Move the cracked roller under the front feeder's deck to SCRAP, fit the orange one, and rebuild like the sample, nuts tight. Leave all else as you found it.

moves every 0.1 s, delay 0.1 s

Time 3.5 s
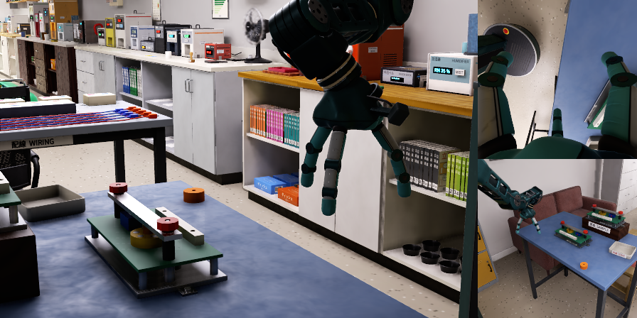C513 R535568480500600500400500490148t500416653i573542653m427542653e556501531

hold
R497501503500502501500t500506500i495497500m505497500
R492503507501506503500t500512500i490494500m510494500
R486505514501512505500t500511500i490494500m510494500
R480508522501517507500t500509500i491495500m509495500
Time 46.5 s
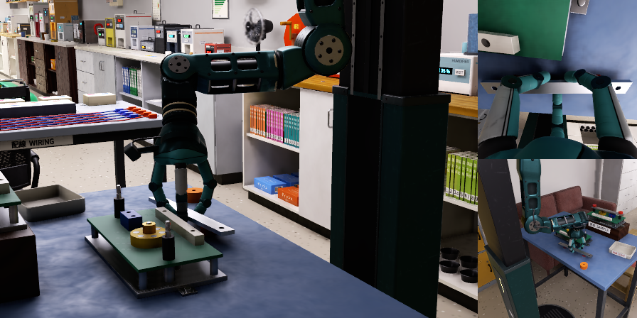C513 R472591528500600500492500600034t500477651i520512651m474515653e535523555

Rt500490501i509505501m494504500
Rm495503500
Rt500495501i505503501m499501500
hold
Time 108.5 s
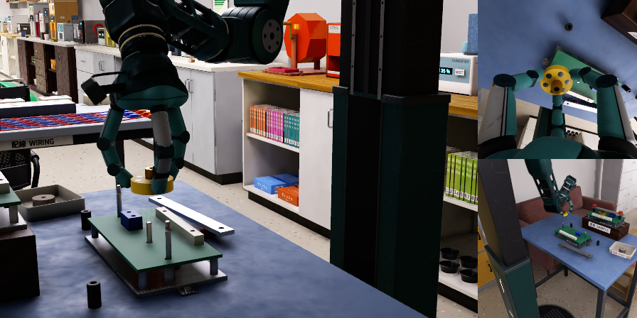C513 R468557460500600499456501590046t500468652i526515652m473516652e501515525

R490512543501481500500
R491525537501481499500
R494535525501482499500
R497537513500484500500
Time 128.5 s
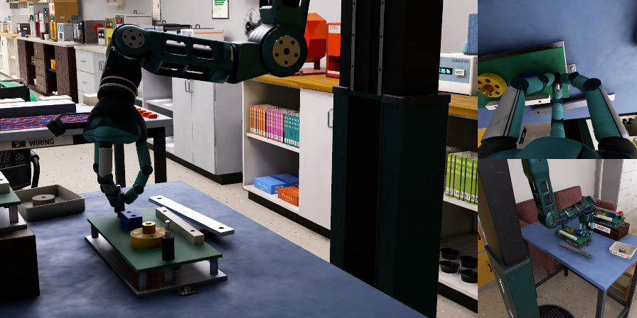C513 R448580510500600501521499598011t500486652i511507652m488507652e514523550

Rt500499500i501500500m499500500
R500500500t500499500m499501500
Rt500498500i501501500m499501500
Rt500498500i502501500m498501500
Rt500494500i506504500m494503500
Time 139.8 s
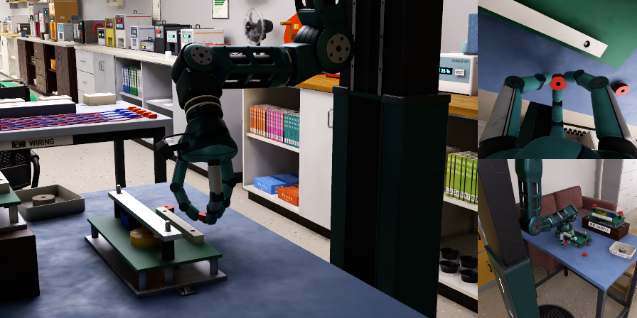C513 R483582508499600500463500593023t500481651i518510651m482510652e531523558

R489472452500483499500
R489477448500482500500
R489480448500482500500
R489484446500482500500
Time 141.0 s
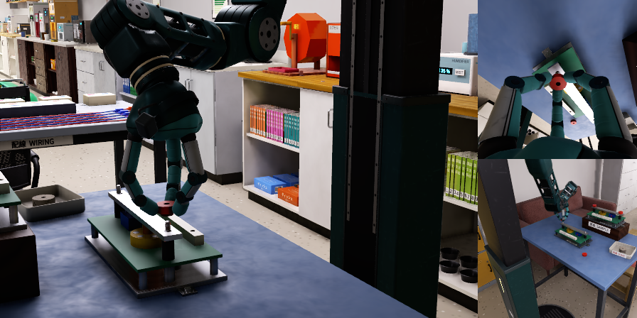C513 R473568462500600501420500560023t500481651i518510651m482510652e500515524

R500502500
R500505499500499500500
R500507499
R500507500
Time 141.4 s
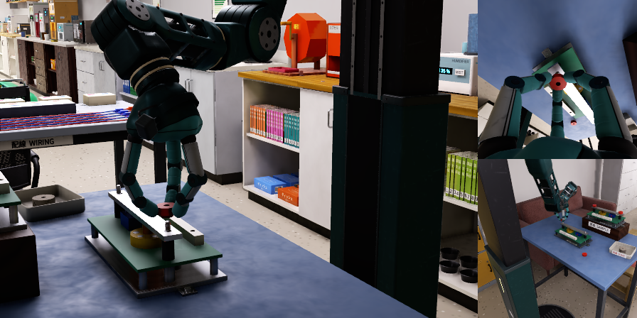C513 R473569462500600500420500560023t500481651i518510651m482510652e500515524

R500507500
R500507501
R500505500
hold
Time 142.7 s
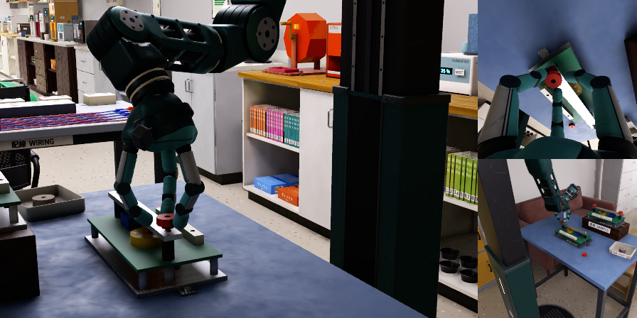C513 R471572464500600500419500559034t500469654i520511652m480511652e499514525

R474502502t500499497i510506501m490506501
R478502511
R489501520t500502498m496502500
R502500524i502501500
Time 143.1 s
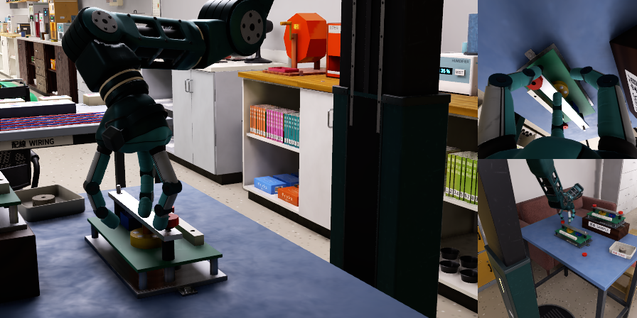C513 R461572465500600500420500560054t500462652i530517652m470517653e494512524

R516500521t500501500
R524500514
R526501502t500495502
R520501491t500493503
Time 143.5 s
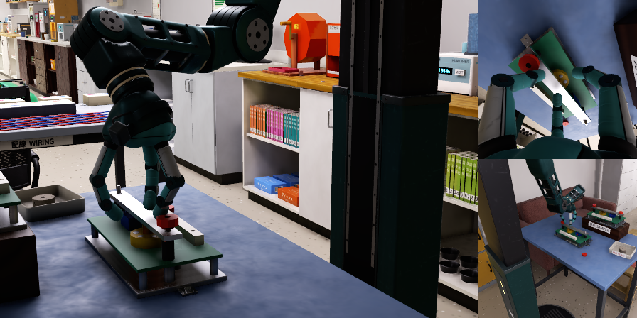C513 R465572472500600500420500560052t500469650i531518652m469518652e498516529

R508501482t500493503
R496501479t500494502
R485500479
R479501484
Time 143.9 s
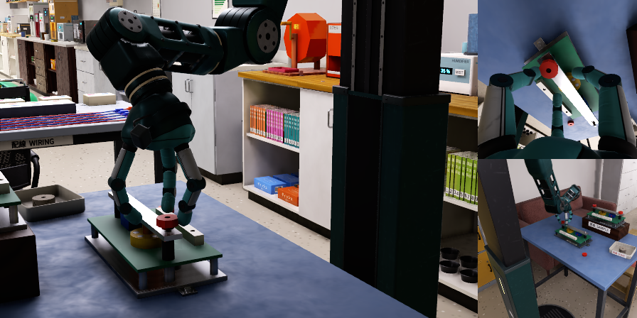C513 R469572466500600500419500559059t500458653i531518652m469518652e498514524

R478501496t500504500
R481500508t500505500
R490500518t500506499
R502500523t500507499
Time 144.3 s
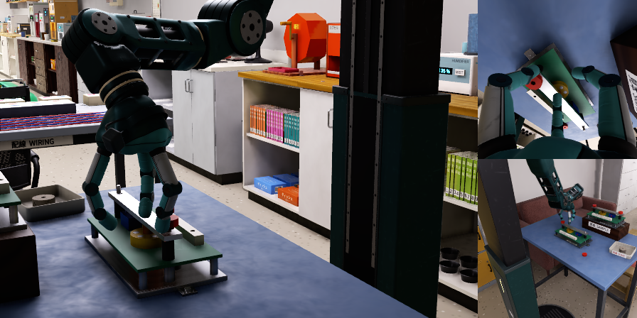C513 R462572464500600500420500559059t500458654i531518652m469518652e494512522

R516501523t500507498
R526501517
R526501504t500496501
R521501492t500494502
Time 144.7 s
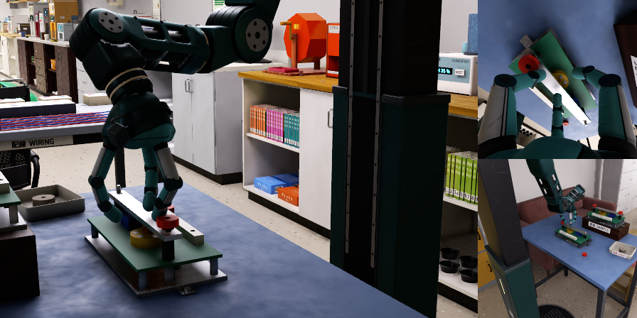C513 R466572472500600500420500560051t500470651i531518652m469518652e500516529

R509501482t500493502
R497501478t500493502
R485500479t500494501
R478501484
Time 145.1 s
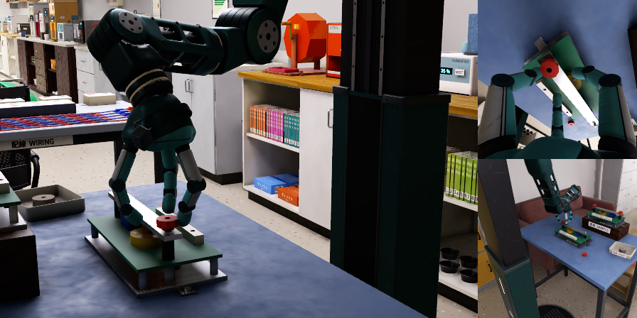C513 R470572467500600501419500559057t500461653i531518652m469518652e499515526

R477501495t500504499
R480500508t500505499
R490500518t500506499
R502500524t500507499
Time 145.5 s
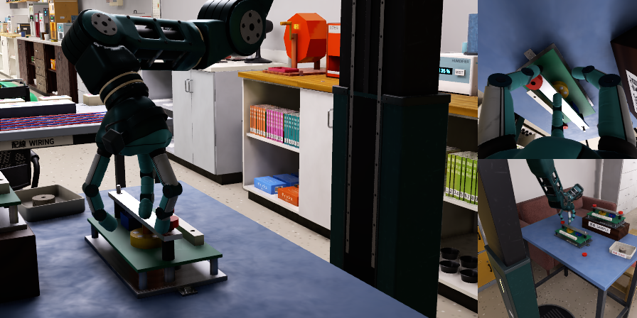C513 R462573464500600500420500559059t500458653i531518652m469518652e494512522

R516501523t500506499
R526501516t500501500
R526501503t500497501
R521501491t500494501
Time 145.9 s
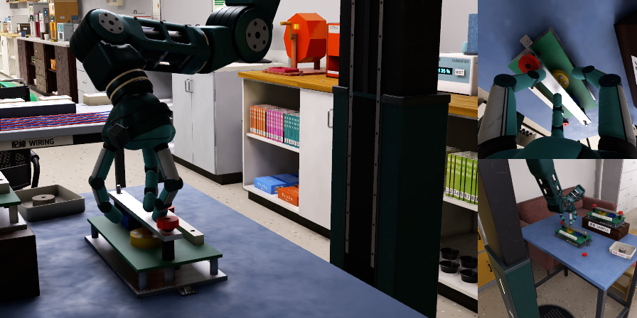C513 R465573472500600500420500560051t500470651i531518652m469518652e498516529

R508501482t500493501
R497501478t500493501
R486500480t500494501
R481500486
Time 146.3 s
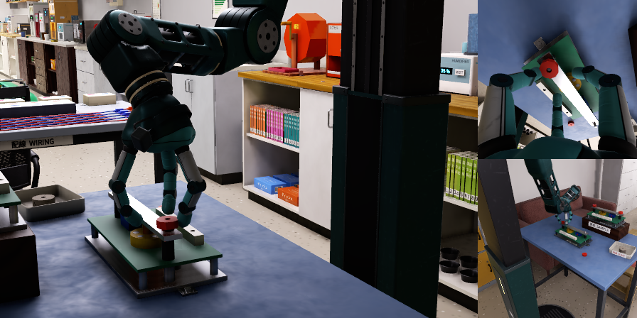C513 R470573467500600501419500559057t500461652i531518652m469518652e499515526

R486501494t500503500
Rt500506500
R499500501t500507500
Rt500508499
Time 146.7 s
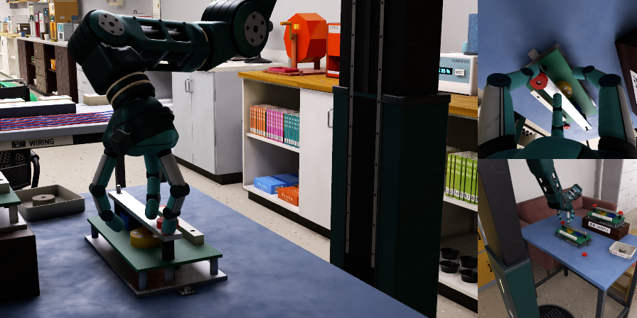C513 R465573463500600500419500559059t500458653i531518652m469518652e495512523

Rt500508499
R499501502t500508498
R497501503t500508498
R495501504t500508498
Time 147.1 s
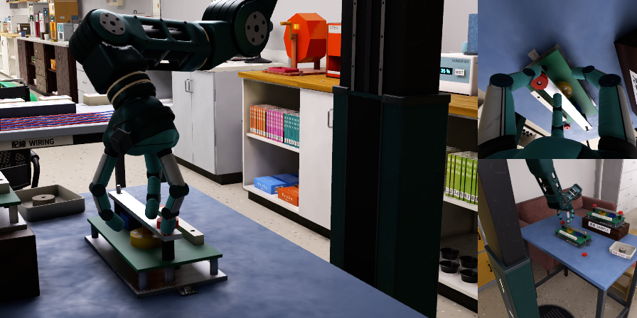C513 R465573463500600500420500560057t500461653i531518652m469518652e495512522

R494501505
R495501506t500508498
R495500507
R496500508
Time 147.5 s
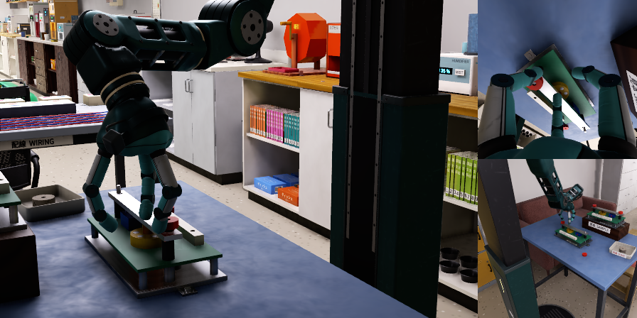C513 R463573463500600500420500560055t500464652i531518652m469518652e494512522

R497500507
R498500506t500501500
R498499506t500499501
R499500506t500498501
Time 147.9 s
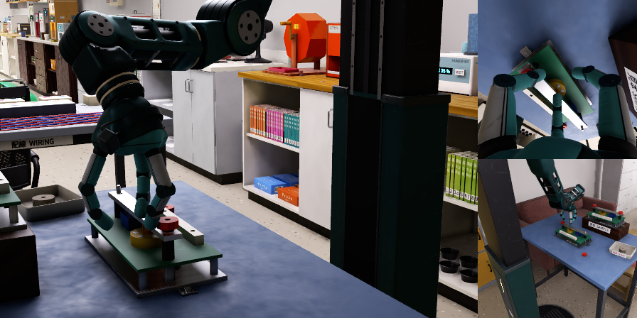C513 R461573466500600500420500560052t500469651i531518652m469518652e493512523

R499500506t500497501
R500501507t500496501
R501500507t500495501
R502500506
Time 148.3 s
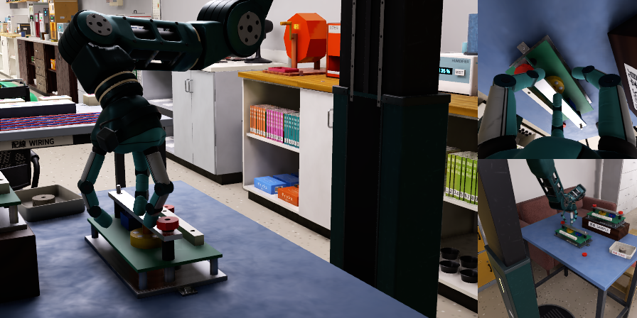C513 R461573469500600500420500560053t500467652i531518652m469518652e494513525

R502500505t500496500
R503500505t500496500
R504500505
R505500504t500496501
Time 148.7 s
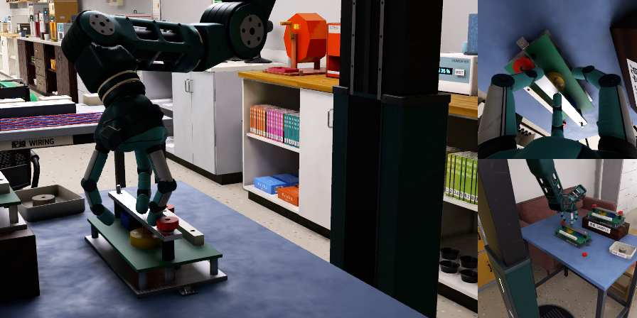C513 R461573471500600500420500560054t500465652i531518652m469518652e495514527

R506500504t500496501
R506500504t500495501
R507501502
R507501500
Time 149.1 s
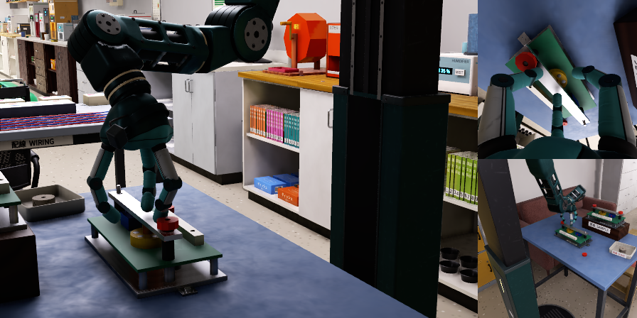C513 R463573473500600500420500560055t500464652i531518652m469518652e497515528

R507501499t500496501
R507500498
R507500497t500495502
R506500496
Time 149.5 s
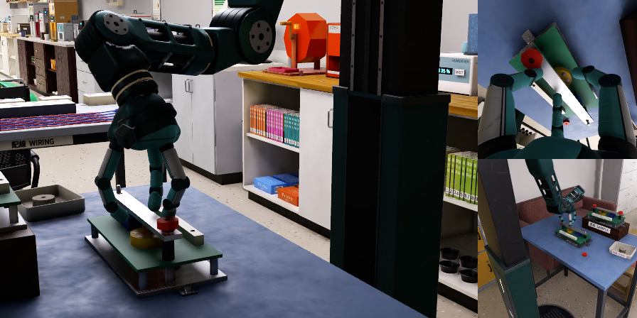C513 R466573473500600500420500559055t500465652i531518652m469518652e499516529

R506500495
R505501494t500495501
R505501493
R503500493
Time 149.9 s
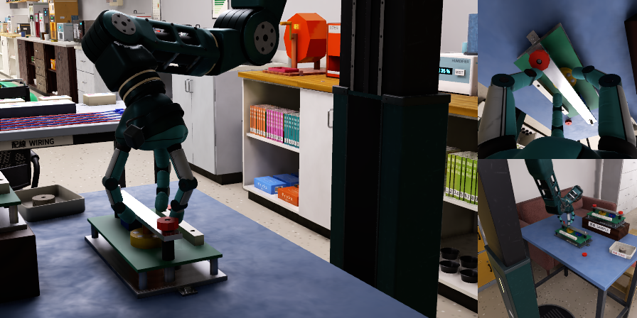C513 R468573472500600500419500559056t500463653i531518652m469518652e500516529

R503500492
R502500491t500497500
R500500491t500498500
R499500491
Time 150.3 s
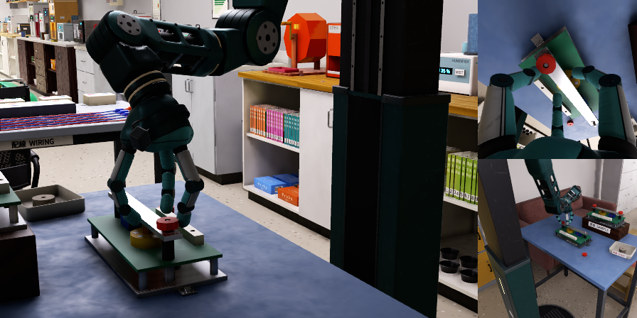C513 R470573470500600501419500559058t500460653i531518652m469518652e500516528

R499500492t500501499
R498499493t500503499
R497499493
R497499493t500504499
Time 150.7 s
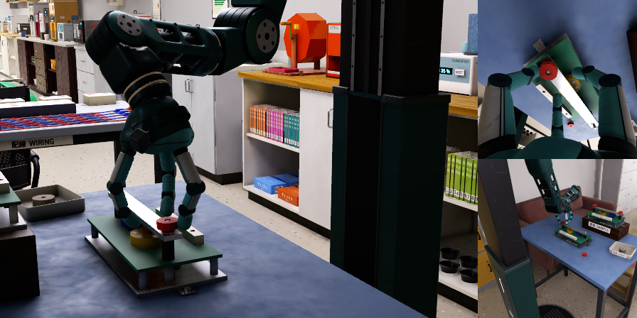C513 R470573467500600501419500559058t500460653i531518652m469518652e500515527

R496500493t500505499
R494500494
R493499495t500506499
R493499497
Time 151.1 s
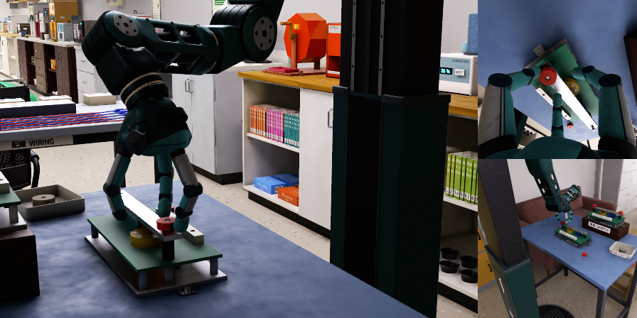C513 R469573465500600501419500559057t500460653i531518652m469518652e498514525

R492500498t500507499
R491500499
R491499500t500508499
R491499501t500509499
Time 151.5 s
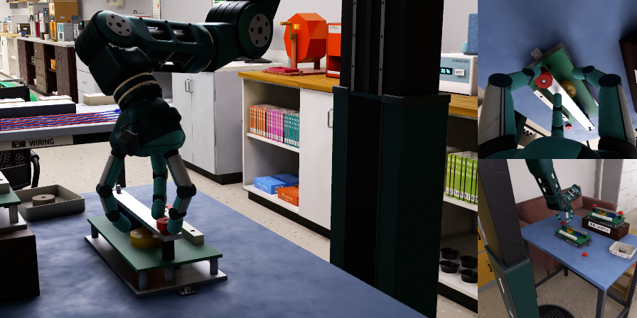C513 R467573463500600500419500559058t500460653i531518652m469518652e497513523

R491500502t500510498
R501500501t500511498
Rt500511498
Rt500511498
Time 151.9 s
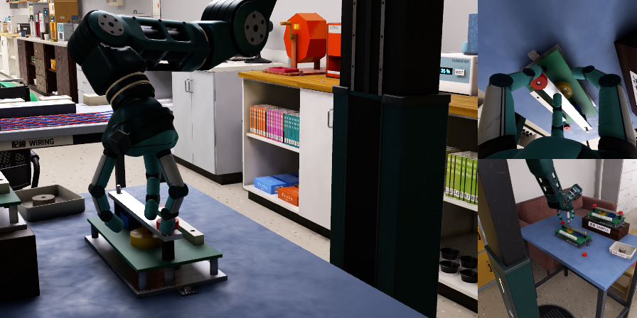C513 R466573463500600500420500559056t500463653i531518652m469518652e496513523

Rt500508498
hold
hold
R501501494
R504501488t500507498
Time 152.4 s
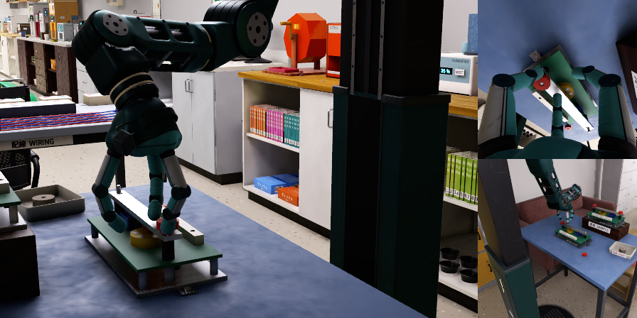C513 R466573462500600500420500560054t500465653i531518652m469518652e496513523

R513500494t500504498
R521500506t500495501
R517500509t500493501
R508499505
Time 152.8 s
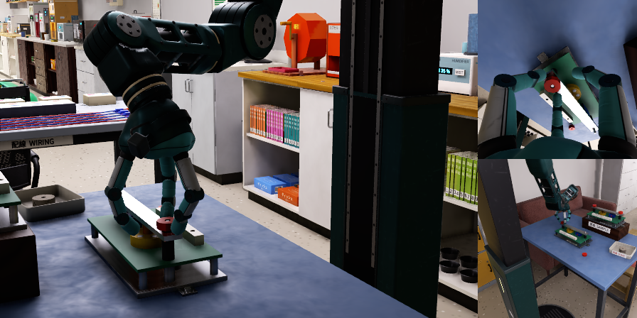C513 R473573462500600500420500559053t500467652i531518652m469518652e500514524

Rt500497501
Rt500502500i498499500m502499500
Rt500508500i493496500m507496500
R499501500t500512500i490494500m510494500
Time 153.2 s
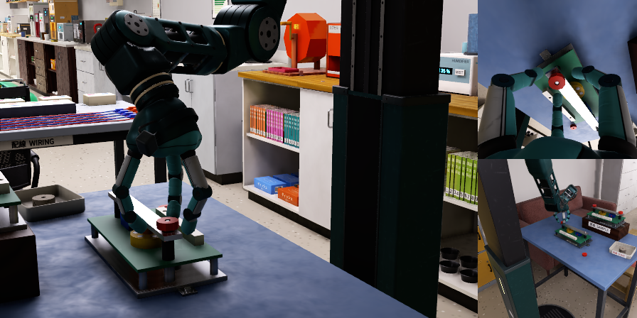C513 R473573462500600500420500559050t500467652i529517652m471517652e500515524

R500501500t500511500i490494500m510494500
Rt500511500i490494500m510494500
Rt500502499i497498499m503498499
Rt500506497i491495496m508495496
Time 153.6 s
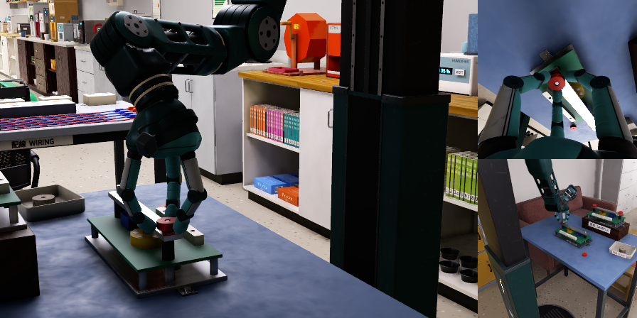C513 R473573462500600500420500559027t500479653i519511653m481511653e500515524

Rt500512494i486492492m514492492
Rt500515493i482490490m518489490
hold
hold
hold
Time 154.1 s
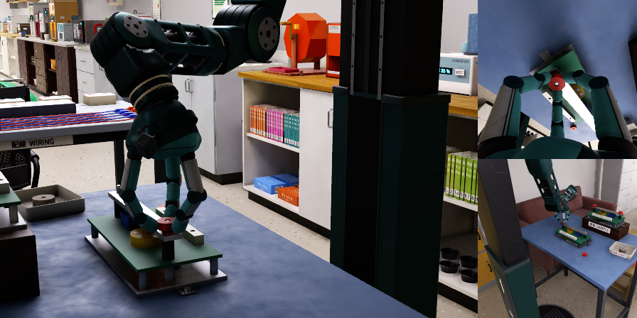C513 R473574462500600500420500559023t500480651i517510651m483510651e500515524

Rm516490491
Rm516490491
R500498500
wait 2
R500498500500512500500t500517492i481488488m520488488
R500498500500524500500t500522488i475485483m526484482
R500498500499530500500t500523488i474485483m526484482
R500498500499530500500i474485482m526484481
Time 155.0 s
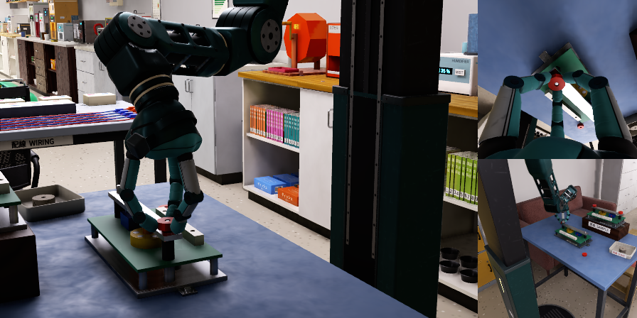C513 R473574462500600501434500575022t500480651i516509651m483510651e503517527

R500498500500531501500m526484481
R500498500500531501500m526483481
R500498500500530501500m526483482
R500498500500530500500m526483482
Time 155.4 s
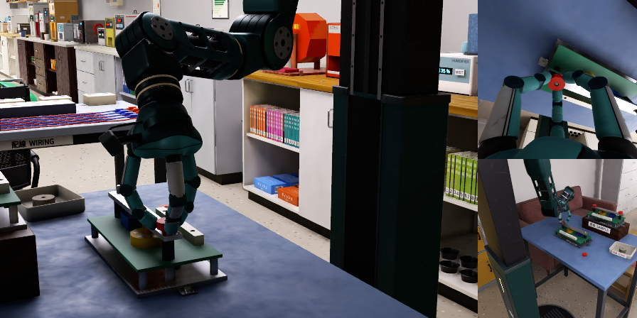C513 R473574462500600500466500594022t500480651i516509651m483510651e507519531

R500498500500531500500i475485483m526483482
R500498500500531500500i475485483m526483482
R500498500500530501500i475484483m526483482
R500498500500528501500i475484483m526483482
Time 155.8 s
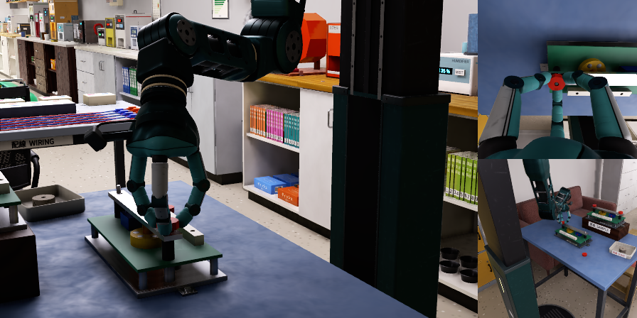C513 R473574462501600500508500600022t500480651i516509651m483510651e511520534

R500498499499519501500i475484483m526483482
Ri475484483m525483482
R499498499500502500500i475484483m525483482
Rt500523487i475484482m525483481
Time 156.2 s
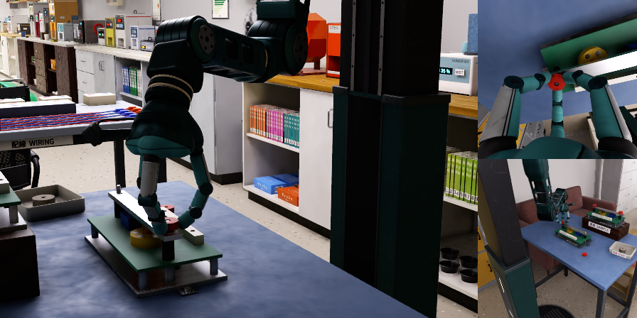C513 R473574462500600499534501594022t500480651i516509651m483510651e513521536

Rt500518491i481488488m520486487
Rt500506498i493496497m507495497
Rt500499500i501500500m499500500
Rt500499500
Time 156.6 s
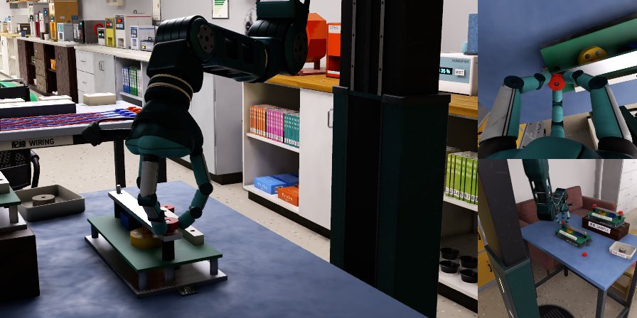C513 R473573462500600500534500594024t500479652i517510652m482510652e513521536

R500498500t500498499i501501499m499500499
Rt500498499i501501499m500500499
R501500500t500495500i505503500m497502499
Rt500495501i506504501m495503500
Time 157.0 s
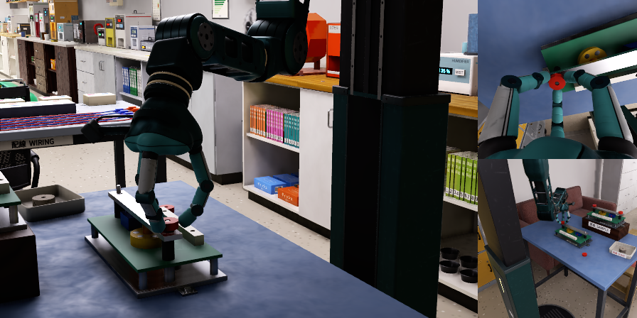C513 R473573462500600500534501594030t500476651i519511651m479512651e513521535

Rt500495501
Rt500497501m497502501
hold
hold
R500500500500497500500
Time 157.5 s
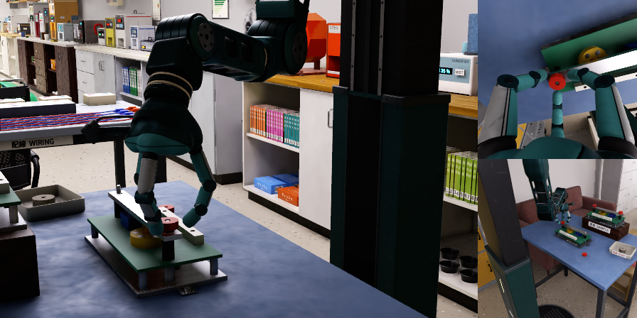C513 R473573462500600500534500594040t500471652i524514652m475515652e513521535

R500500501500481500500
R500501501500463499500
R500501500500452499500
R499500499500450500500
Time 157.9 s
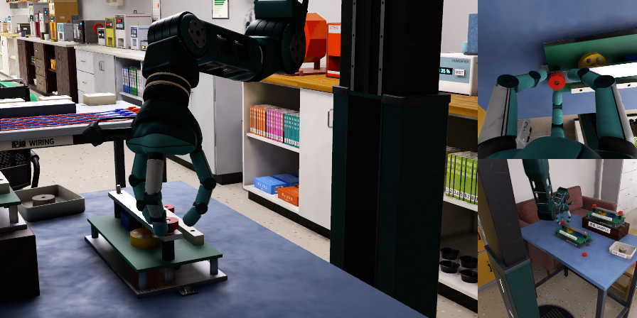C513 R473573463500600500501500600041t500471652i524514652m475515652e510520534

R499500499500450500500
R499500500500451500500
R499499500500451500500
R500499500500454499500
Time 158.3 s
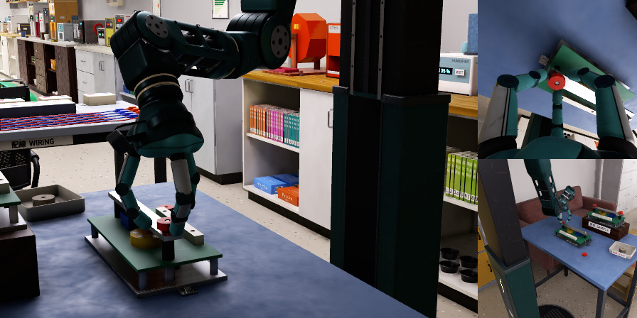C513 R473573462500600500443500582041t500471652i524514652m475515652e504517529

R500499499500470499500
hold
R500500500500498500500
Rt500502500i499499500m502499500
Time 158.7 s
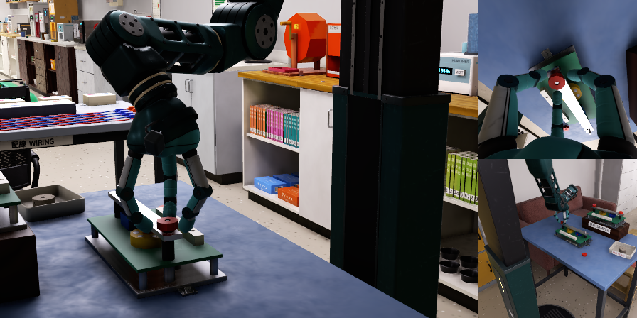C513 R473573462500600500413500550041t500471652i524514652m475515652e499514523

Rt500508500i494496500m507496500
Rt500512500i491495500m510494500
Rt500503500i498499500m502499500
Rt500506497i492495496m509495496
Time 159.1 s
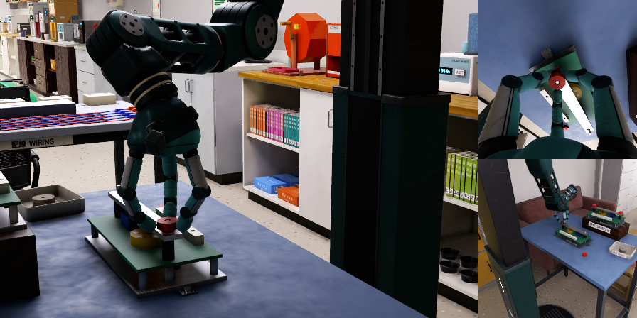C513 R473573462500600500413500550026t500479653i519511652m481511653e499514523

Rt500515492i482489489m519489489
Rt500524487i472484481m529483481
Rt500521489i475486484m525486484
Rt500515492i481489489m518489489
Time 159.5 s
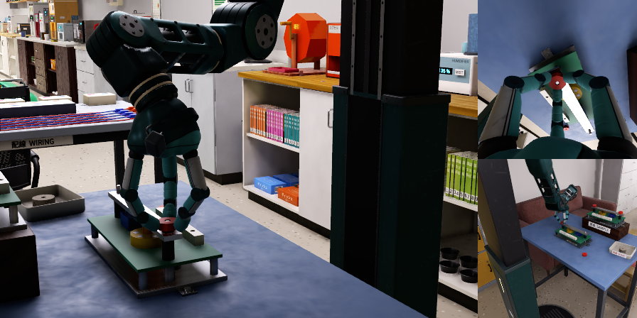C513 R473573462500600500413500550023t500480651i517510651m483510651e499514523

hold
Rt500515493
hold
Rt500516492i480488488m520488488
R499500500500502500500i481489489m518489489
R499500500500511500500i480488488m520488488
R499499500500521500500t500519491i477486486m523487486
R499499500500527500500t500521489i475485483m525485483
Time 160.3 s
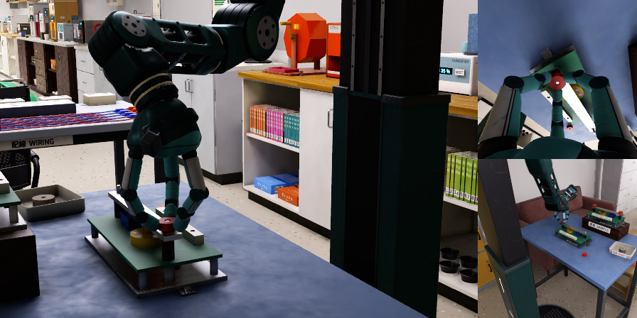C513 R473573462500600500421500562022t500480651i517510651m483510651e500515525

R499500500500529501500t500522488i473484482m526485482
R499500500500530501500
R499499500500528500500i473484482
R499499500500522500500
